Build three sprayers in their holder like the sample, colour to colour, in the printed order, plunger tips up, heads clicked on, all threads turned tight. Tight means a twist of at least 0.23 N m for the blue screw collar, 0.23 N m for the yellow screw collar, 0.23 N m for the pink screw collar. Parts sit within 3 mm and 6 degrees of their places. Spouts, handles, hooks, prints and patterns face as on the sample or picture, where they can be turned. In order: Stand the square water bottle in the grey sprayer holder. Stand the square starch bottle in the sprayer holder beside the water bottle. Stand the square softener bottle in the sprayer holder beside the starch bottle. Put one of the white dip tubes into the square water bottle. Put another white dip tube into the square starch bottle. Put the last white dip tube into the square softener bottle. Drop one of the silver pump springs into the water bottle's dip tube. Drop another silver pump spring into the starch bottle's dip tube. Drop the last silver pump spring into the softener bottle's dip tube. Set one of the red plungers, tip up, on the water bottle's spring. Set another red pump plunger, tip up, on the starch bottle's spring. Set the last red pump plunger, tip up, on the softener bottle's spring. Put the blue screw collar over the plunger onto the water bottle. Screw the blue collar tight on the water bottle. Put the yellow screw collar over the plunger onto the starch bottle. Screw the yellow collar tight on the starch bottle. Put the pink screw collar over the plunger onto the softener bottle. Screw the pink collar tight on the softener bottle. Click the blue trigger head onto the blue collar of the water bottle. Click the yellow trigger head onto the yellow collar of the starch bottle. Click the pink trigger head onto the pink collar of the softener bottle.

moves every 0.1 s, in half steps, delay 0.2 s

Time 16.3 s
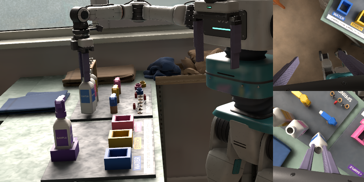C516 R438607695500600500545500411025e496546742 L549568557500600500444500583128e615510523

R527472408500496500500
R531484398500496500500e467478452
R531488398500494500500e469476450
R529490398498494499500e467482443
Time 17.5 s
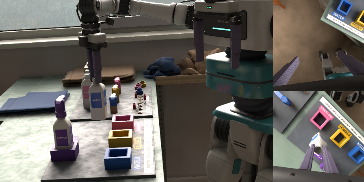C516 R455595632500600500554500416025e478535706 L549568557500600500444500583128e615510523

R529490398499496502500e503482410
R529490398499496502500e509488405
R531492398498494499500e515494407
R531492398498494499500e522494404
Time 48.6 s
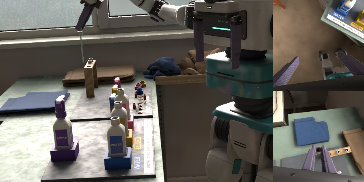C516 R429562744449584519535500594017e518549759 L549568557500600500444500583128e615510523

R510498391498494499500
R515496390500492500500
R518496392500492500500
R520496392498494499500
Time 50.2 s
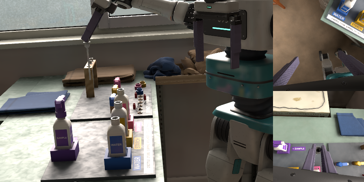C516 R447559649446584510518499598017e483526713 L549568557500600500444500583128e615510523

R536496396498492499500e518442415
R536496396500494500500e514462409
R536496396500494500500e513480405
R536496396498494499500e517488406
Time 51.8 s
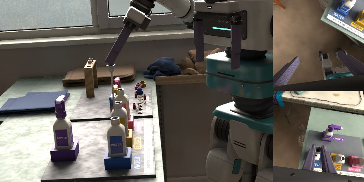C516 R472565569445584502502500600017e502514643 L549568557500600500444500583128e615510523

R499514502
R499532502
R499552502
R500566500
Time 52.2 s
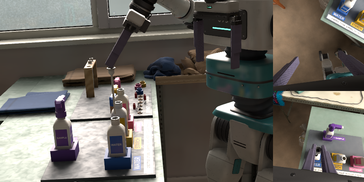C516 R472567569446584501502500600017e501515643 L549568557500600500444500583128e615510523

R500578500
R500584500e489530496
R500582500
R503574499500498500500
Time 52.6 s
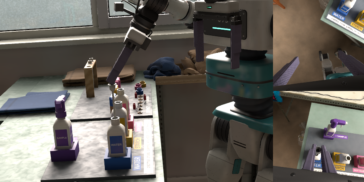C516 R472581569446584501502500600017e497521643 L549568557500600500444500583128e615510523

R500558500
R500542500
R500534500
R500532500
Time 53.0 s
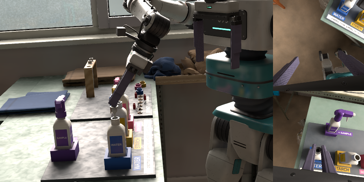C516 R472597569445584501502500600017e496528642 L549568557500600500444500583128e615510523

R500526500
R500516500
hold
R500502500
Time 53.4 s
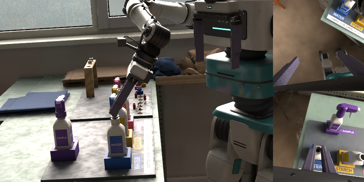C516 R472604569446584501502500600017e495532641 L549568557500600500444500583128e615510523

hold
hold
R500502500500500500515
hold
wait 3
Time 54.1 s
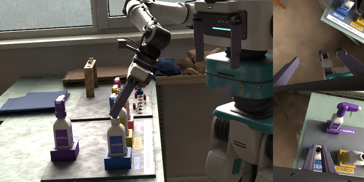C516 R472605569446584501502500600018e495532641 L549568557500600500444500583128e615510523

hold
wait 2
R500482500
R499466504500502500504
R496456522500504500500e495468519
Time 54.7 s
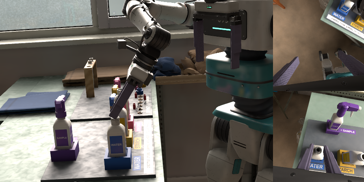C516 R472605569446584501502500600032e495532641 L549568557500600500444500583128e615510523

R491456548500504500500
R485466576500506500500
R481480598500508500500
R479490605501510498500e463478584
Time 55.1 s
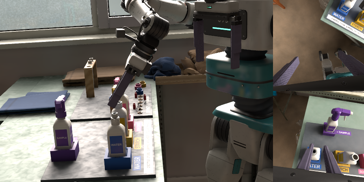C516 R471596574445584502504500600035e493526646 L549568557500600500444500583128e615510523

R478496607503510499500e468482586
R480498608502508501500e473488590
R480498608502508501500e479490592
R477498609503510499500
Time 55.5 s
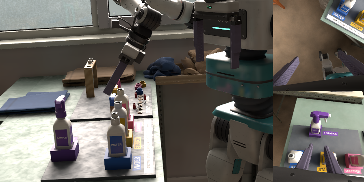C516 R467593597446584505510500600036e485521664 L549568557500600500444500583128e615510523

R477498609503510499500
R478498607501510498500
R480498608500510500500
R480498608502510501500e508510601
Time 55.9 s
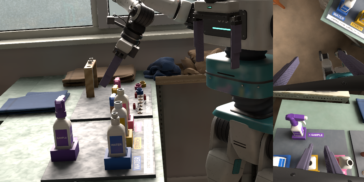C516 R462593621446584508516500599036e481520686 L549568557500600500444500583128e615510523

R479498605502508501500e516512602
R479498605503508499500
R480498608503510499500
R480498608502510501500
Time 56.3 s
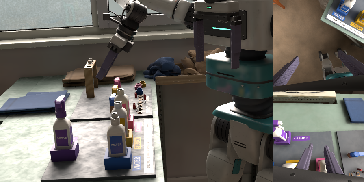C516 R458592644447584511522501598036e483523710 L549568557500600500444500583128e615510523

R479496605502508501500
R478496607500508500500
R480498608500510500500
R480498608502510501500
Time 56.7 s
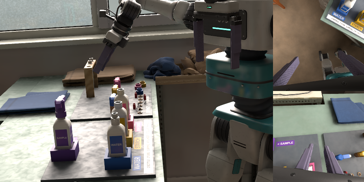C516 R454592665448584515528500596036e491533733 L549568557500600500444500583128e615510523

R479498605502510501500
R479496605502510501500
R480496608502508501500
R480498608502508501500e562564533
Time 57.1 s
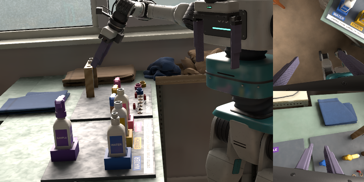C516 R449591691449584518534501594036e505548750 L549568557500600500444500583128e615510523

R478498607502510501500e552560521
R479498605502510501500e548552515
R481498606502508501500e545540512
R479496605502508501500e539532510
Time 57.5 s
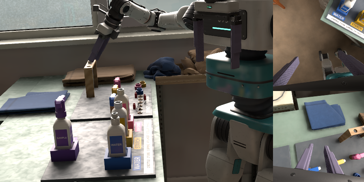C516 R445591712450584521539500592036e518562757 L549568557500600500444500583128e615510523

R478496607502508501500e530524505
R478496607502510501500e524516504
R481496606502510501500e518514502
R481496606502508501500
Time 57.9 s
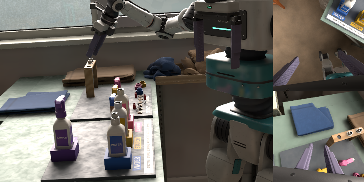C516 R440590739452584525546500589036e527570759 L549568557500600500444500583128e615510523

R479496605501508503500
R479502605500508500500e504500501
R480508601502508501500e498500499
R482522583501508503500e502500501
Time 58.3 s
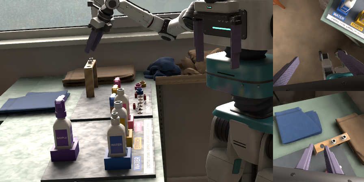C516 R436590762454584528551500586036e530571760 L549568557500600500444500583128e615510523

R487536559501506503500e506504502
R491540531502504501500e508508501
R497536509e509510499
R498520499
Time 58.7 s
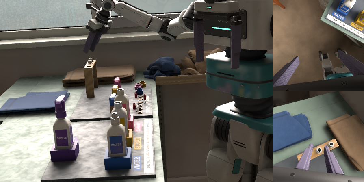C516 R433595781455584530556500583036e531572760 L549568557500600500444500583128e615510523

hold
R500500500
hold
hold
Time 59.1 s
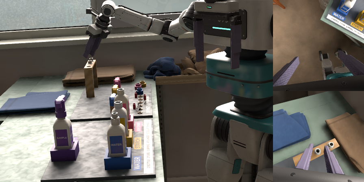C516 R433600782455584531556500583036e532573760 L549568557500600500444500583128e615510523

hold
R500516500
R500530500
R500532500
R500526500
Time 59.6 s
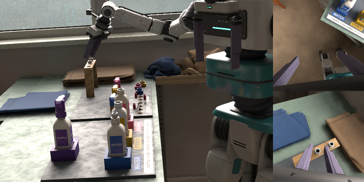C516 R433601782455584531557500583036e532573760 L549568557500600500444500583128e615510523

R500514500
hold
hold
R500500500500500500477
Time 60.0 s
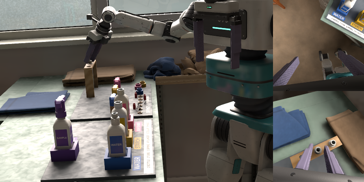C516 R433607782455584531557500582036e534574760 L549568557500600500444500583128e615510523

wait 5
R500500500500500500495
hold
hold
R500486500
R500468500e490496498
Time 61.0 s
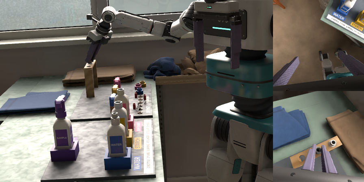C516 R433607782455584531557500582017e534574760 L549568557500600500444500583128e615510523

R501444498500502500500e482492498
R500424500
R500414500
R500412500
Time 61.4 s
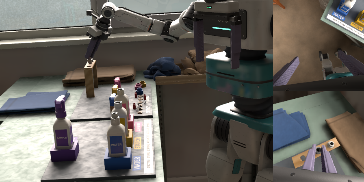C516 R433600782455584531557500582017e532573760 L549568557500600500444500583128e615510523

R500412500e462466494
R498414499e458466491
R494420493e461464490
R491430484502502501500e464464489
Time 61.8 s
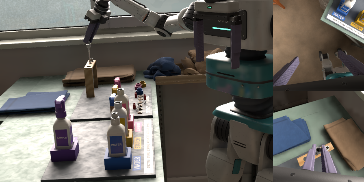C516 R433580782456584531557500582017e525566760 L549568557500600500444500583128e615510523

R477446458
R463464431500502500500
R460480411
R464490402500502500500
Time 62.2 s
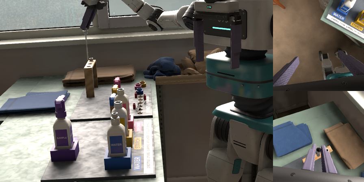C516 R430565777455584532558500582017e517558757 L549568557500600500444500583128e615510523

R471496398
R479496394
R486496393
R492498393498502499500
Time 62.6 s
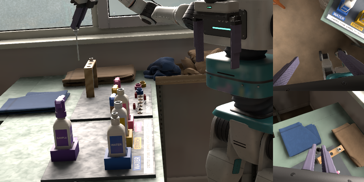C516 R422562757456584533559499581017e509550753 L549568557500600500444500583128e615510523

R501498394
R507496394
R515496395500502500500
R519496394e471468464
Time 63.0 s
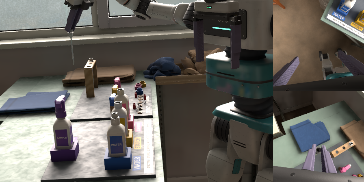C516 R420561733457584533560499580017e502543747 L549568557500600500444500583128e615510523

R525496396498502499500e473464463
R529494398
R533496399
R537498399e474464450
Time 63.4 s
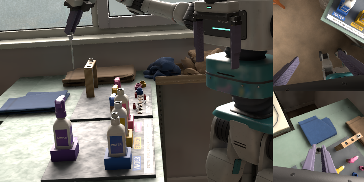C516 R423560712457583534561499579017e495537740 L549568557500600500444500583128e615510523

R541496400498502499500e479450446
R542496402e483450443
R544496403e484454439
R546496404500502500500e492444435
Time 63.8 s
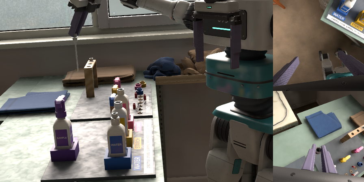C516 R432559687457584534562500578017e490528729 L549568557500600500444500583128e615510523

R548496403e502432430
R552496404e512428426
R553496407498502499500e518430421
R553496408e521438418
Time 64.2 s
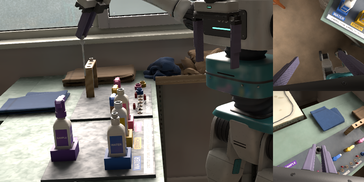C516 R440559668457583535563500578017e488515714 L549568557500600500444500583128e615510523

R553496408e523450415
R553496407499502497500e519466413
R555496407e515480412
R555498407e526478412
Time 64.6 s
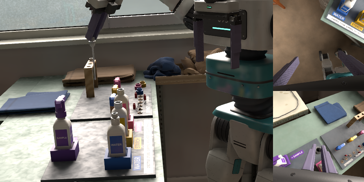C516 R454558645458583535564500577017e492502695 L549568557500600500444500583128e615510523

R554500409e537478409
R552504410499502502500e535490411
R545518423e524504423
R533532440498500499500e513512441
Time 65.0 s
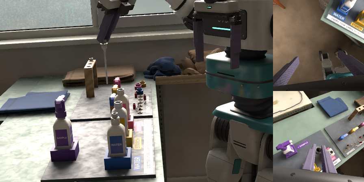C516 R466557624459584536565499576017e498497675 L549568557500600500444500583128e615510523

R519538466
R507536488
R501522498
hold
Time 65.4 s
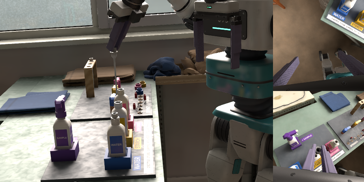C516 R473563611459584536566500575017e501499661 L549568557500600500444500583128e615510523

hold
hold
R499514502
R499532502
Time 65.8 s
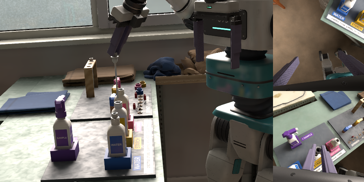C516 R473566611459584536566500575017e500500661 L549568557500600500444500583128e615510523

R498552499
R500566500e488520487
R500578500e488524485
R500584500500500500500e485530484
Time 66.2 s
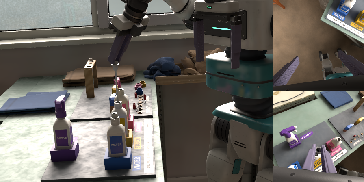C516 R473572611459584536566500575017e498502661 L549568557500600500444500583128e615510523

R500582500e485534484
R501574498e487530484
R500558500
R502542501
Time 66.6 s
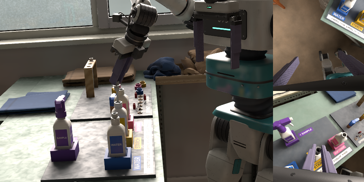C516 R473592611459584536566500575017e496508657 L549568557500600500444500583128e615510523

R500534500
R500532500
R500526500
R500516500
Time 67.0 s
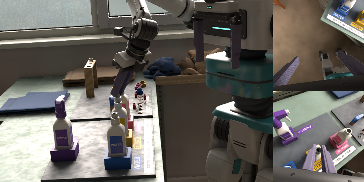C516 R473602611459584536566500575017e493513655 L549568557500600500444500583128e615510523

R500508500
hold
hold
hold
R500502500500500500515
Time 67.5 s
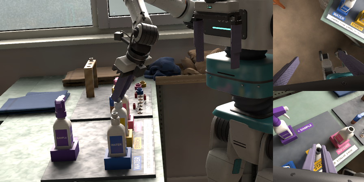C516 R473605611459584536566500575017e493515654 L549568557500600500444500583128e615510523

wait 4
R500498500
hold
hold
hold
R500484500
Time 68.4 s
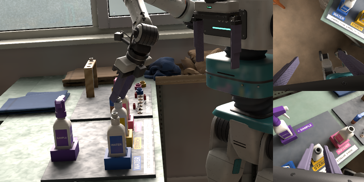C516 R473605611459584536566500575032e493515654 L549568557500600500444500583128e615510523

R499466504500500500504
R496456524e504468529
R489456547
R482466572500502500500
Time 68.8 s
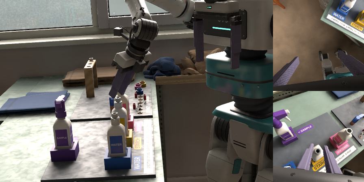C516 R473600612459584536566500575032e493514655 L549568557500600500444500583128e615510523

R476480594
R473490603e483482598
R472496605e479498603
R471498602e477518609
